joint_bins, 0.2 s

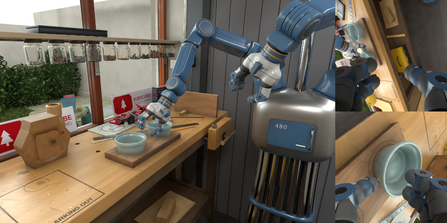R joints 48 47 17 95 45 -19 -62, 544 -508 114, 56 -30 -77, 60 -50 63, 36, tips 0 -30 116, 15 29 117, -15 28 117. L joints -18 62 4 50 11 74 -91, 566 -114 320, -18 -51 -84, 27 79 -54, 36, tips 0 30 116, 15 -29 117, -15 -28 117. Torso joints 358. Camera 1233 47 441, -80 -53 -28, -55 83 0

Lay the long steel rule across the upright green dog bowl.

112 106 111 143 166 133 124 80 128 128 128 128 128 128 128 128 128 128 128 128 128 128 128 128 82 128 128 128 128 128 128 128 128 128 128
